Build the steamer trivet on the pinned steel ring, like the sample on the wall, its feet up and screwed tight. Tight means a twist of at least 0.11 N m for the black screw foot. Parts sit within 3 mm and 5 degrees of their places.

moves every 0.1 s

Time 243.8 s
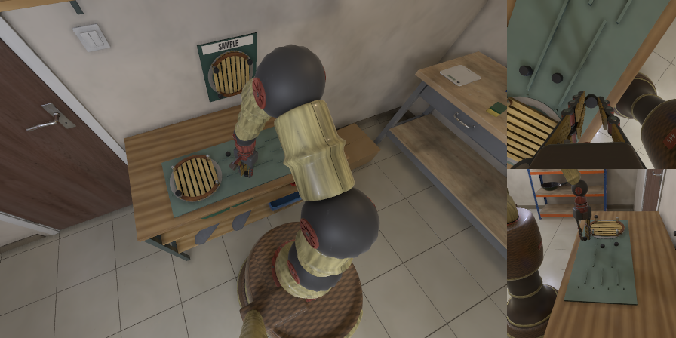C560 R494716369500600501583501445027e516557318

R482491502499482500500
R480494503500481500500
R479496502500481500500
R478497501500481500500
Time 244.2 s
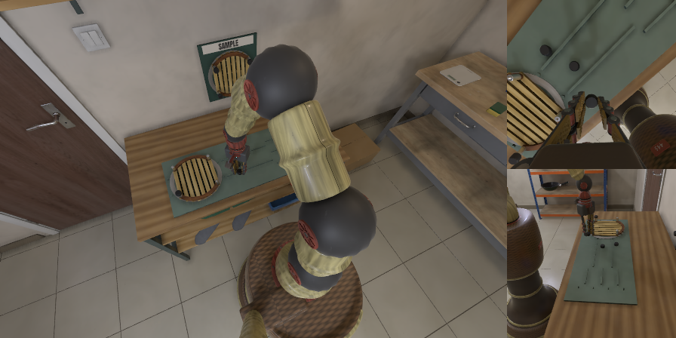C560 R486713370500600500595500470027e513557317

R477498502500481501500
R477499502500481501500
R477499502500481501500
R477498503500482500500
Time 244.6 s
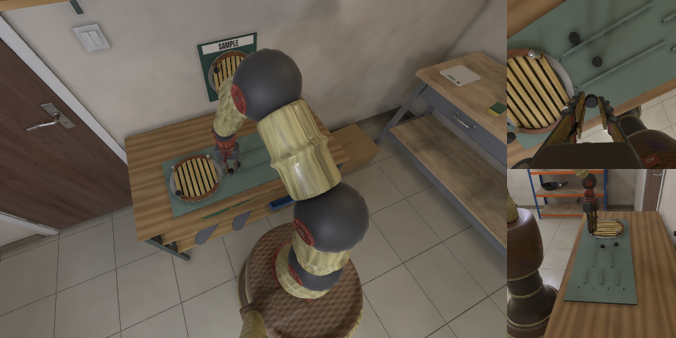C560 R476713371500600500600500498027e508559318

R477498502500482500500
R477498502500481501500
R477498502500481501500
R477498502500481501500
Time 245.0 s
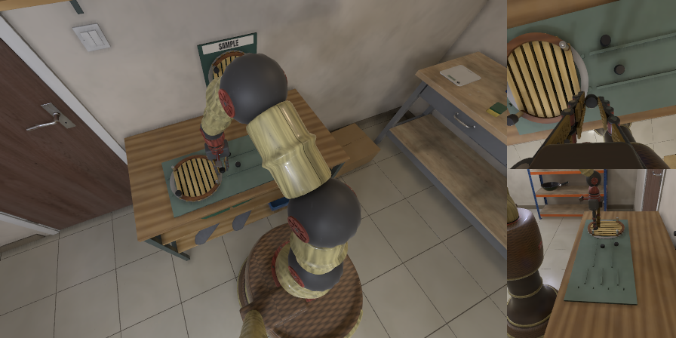C560 R466713372500600500597500525027e503561318

R477498502501481500500
R477498503501481500500
R476498502500482501500
R477498502500482501500
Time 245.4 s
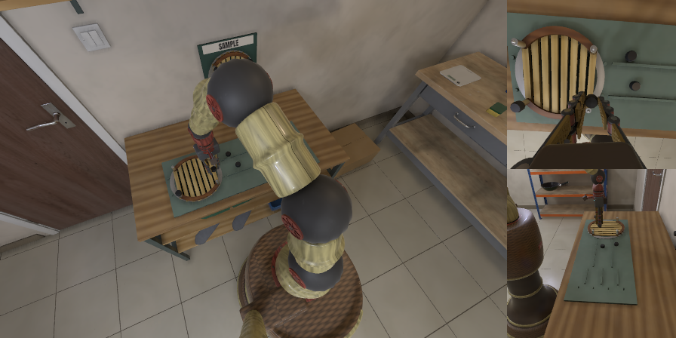C560 R455713373500600500586500551027e497564319

R477499502500481501500
R477498502500481500500
R477498502500481500500
R477498502501481501500
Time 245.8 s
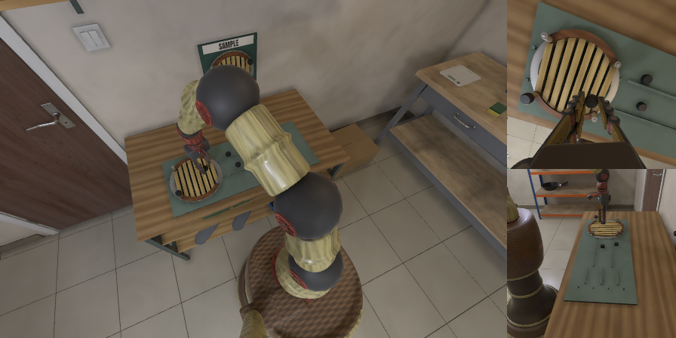C560 R445713374500600500568500573027e492567320

R478499502500482501500
R477498502500482501500
R477498502500481500500
R477498503501481500500
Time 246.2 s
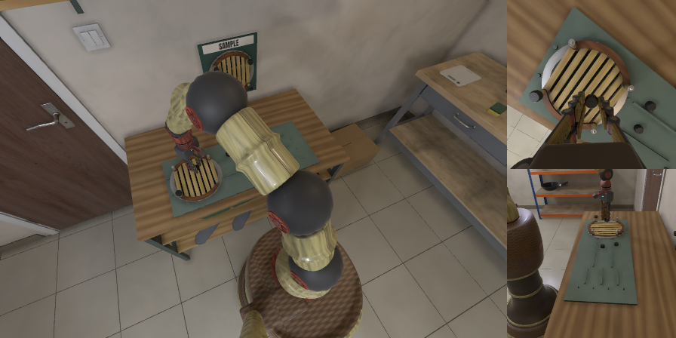C560 R435713376500600500546500589027e487570321

R477498502501481501500
R477498502500481501500
R477497502500482501500
R477498502500482500500
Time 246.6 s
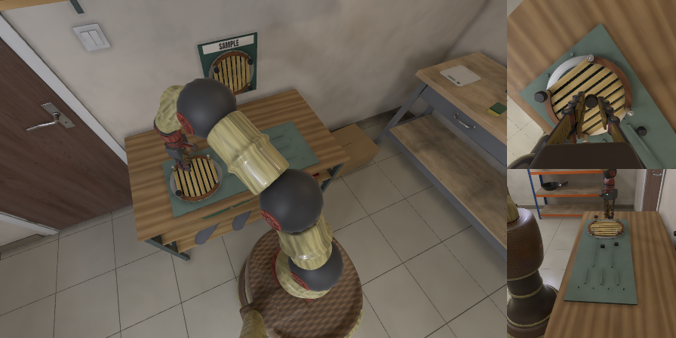C560 R424713377500600500520500598027e482574321

R477498502501481500500
R477498502501481501500
R477498502500481501500
R478498502500481500500
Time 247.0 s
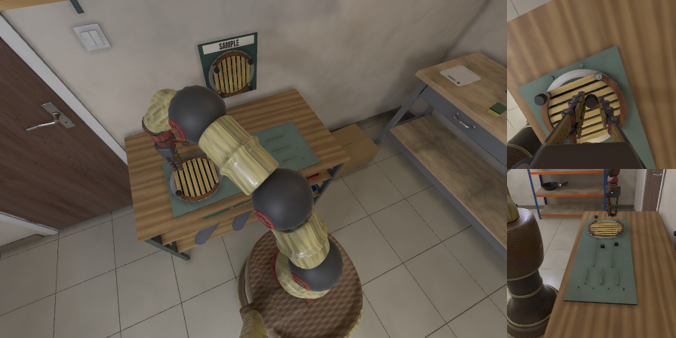C560 R414713378500600500491500600027e476579322

R477498503500482500500
R477498502501482501500
R478498501501482501500
R481498501500484501500
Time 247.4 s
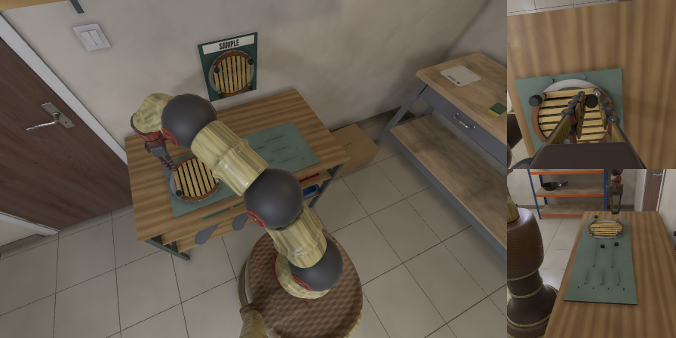C560 R404713379500600500465500594027e471584322

R487500501500489501500
R493503501500493501500
R498502500
R500499500
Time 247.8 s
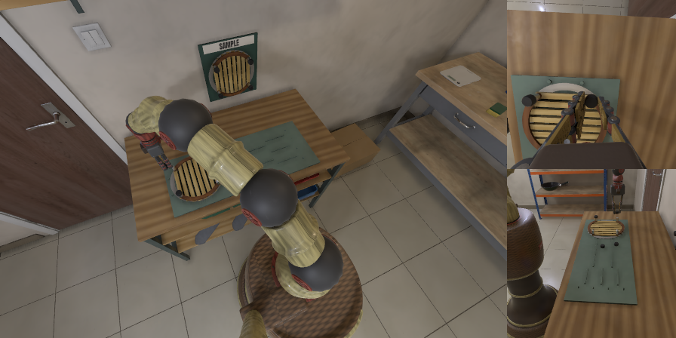C560 R400715380499600500454500589027e469587323

hold
hold
hold
R501498499500500499500
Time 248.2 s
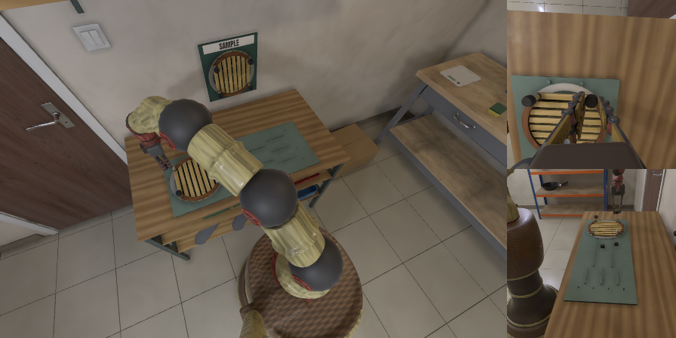C560 R400715380499600500454500589027e469587323

hold
hold
hold
R508503503
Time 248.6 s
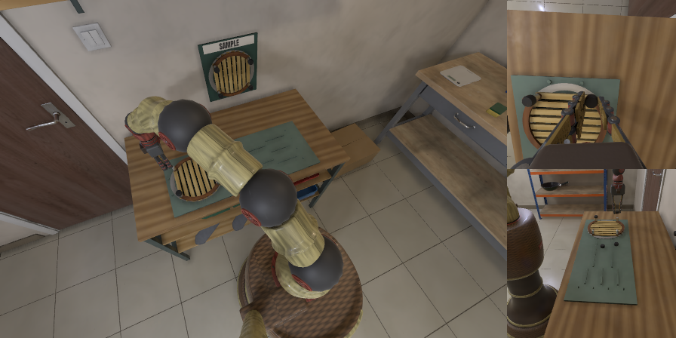C560 R400715380500600500454500589027e469588323

R513508507
R513510507
R508507505
R504506501
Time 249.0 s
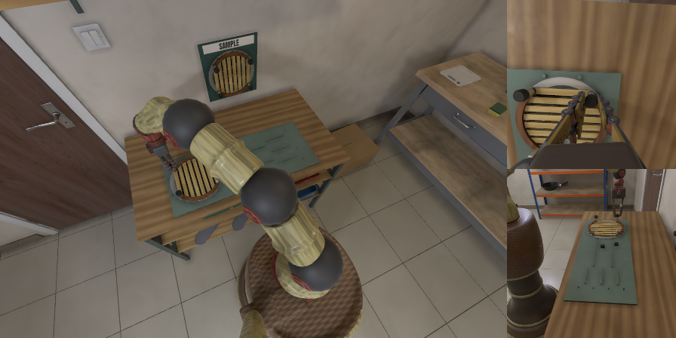C560 R404719382500600500454500589027e470589325

R502505499
hold
hold
hold
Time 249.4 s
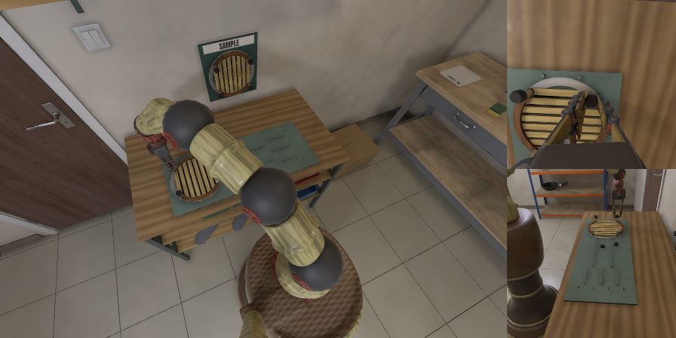C560 R404720382500600500454500589027e470590326

R502499499500507501500
R502499499500518501500
R502500499500534500500
R502500499500547500500
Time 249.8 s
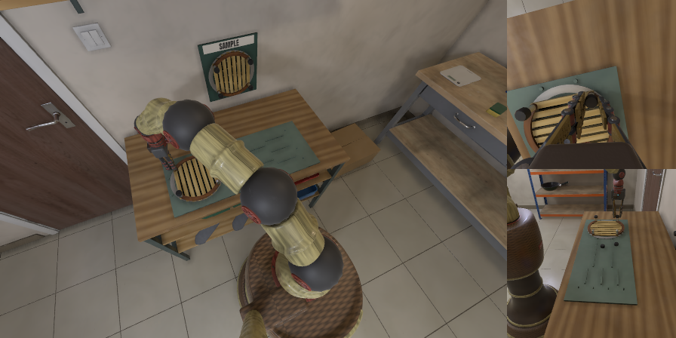C560 R404720382500600500488500599027e469590326

R502500499500554500500
R502499500500556500500
R502499500500556501500
R502499500500556501500
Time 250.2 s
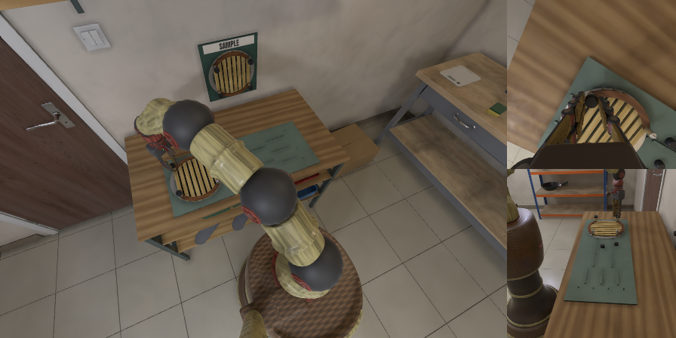C560 R404720383500600501564500577027e470590326

R501499500499557501500
R501499499499556501500
R501499500499556501500
R502499500499556501500
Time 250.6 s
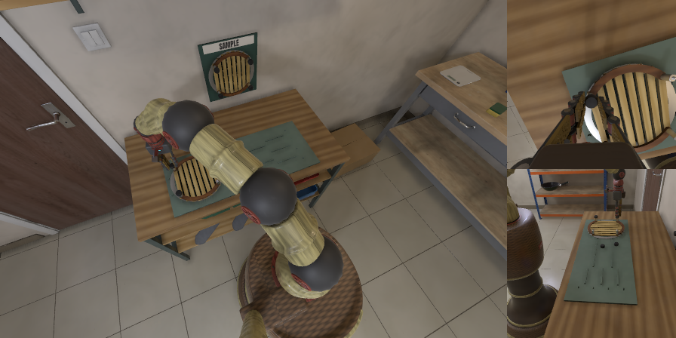C560 R404720382501600500600499505027e469590326

R502499500500556501500
R502499500500556501500
R502499500500556501500
R502499500500556501500
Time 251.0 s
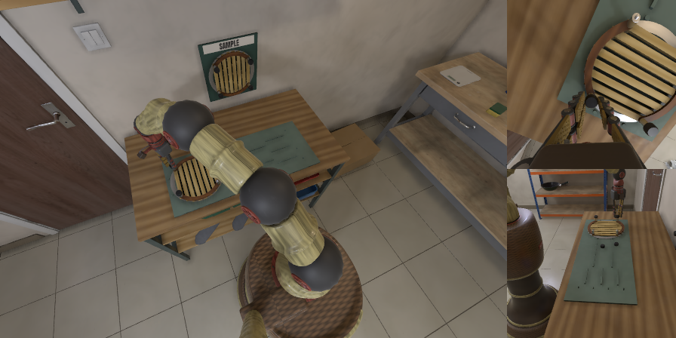C560 R404720382501600500571499430027e469590326

R502499500500556501500
R502499500500556501500
R502499500500556501500
R502499500500552500500
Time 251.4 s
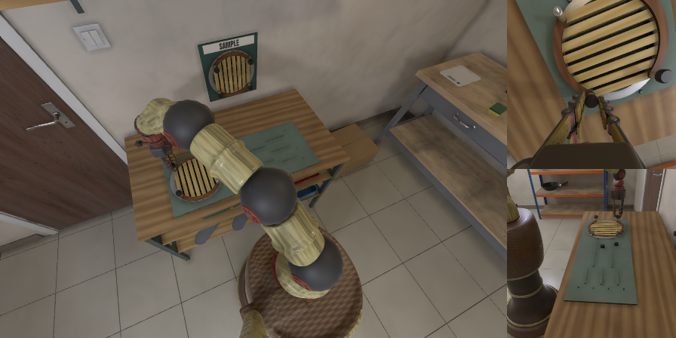C560 R404720383500600500497500400027e470590326

R502499500500533500500
hold
R502499499501502500500
hold
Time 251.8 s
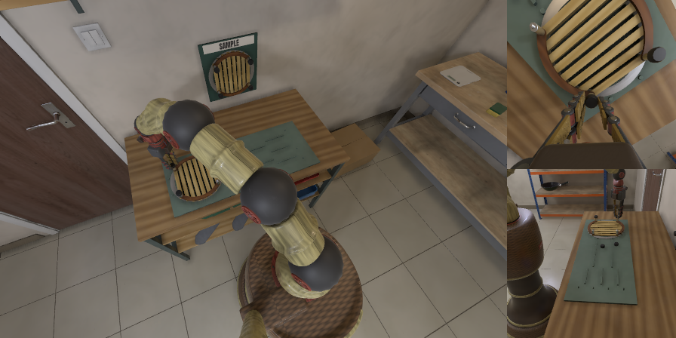C560 R404720382500600500477500403027e470590326

hold
R502499500500500500510
R502499500500500500509
hold
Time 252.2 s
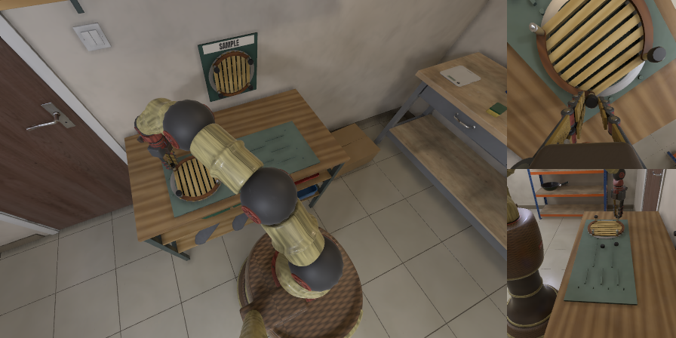C560 R404721382500600500477500403030e470590326

hold
hold
hold
R501497499500496500500
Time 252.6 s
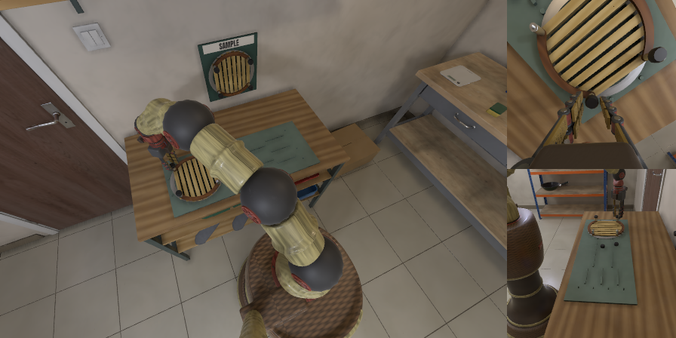C560 R404721382500600500478500402036e470590326

R501498499500476500500
R501498499501456500500
R502498499501445500500
R502498499500443500500
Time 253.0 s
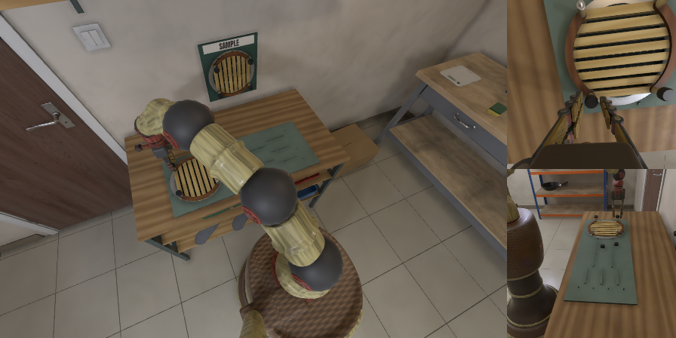C560 R404721382500600500541500409036e470590325

R502498500500443500500
R501498500501444500500
R501498499501444500500
R501498499500443499500
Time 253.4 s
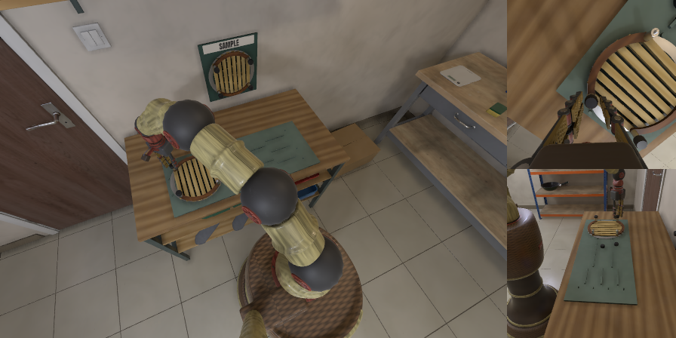C560 R404721382500600500595500469036e470590325

R501498500500443499500
R501498500501443500500
R502498499501443500500
R502497499500443500500
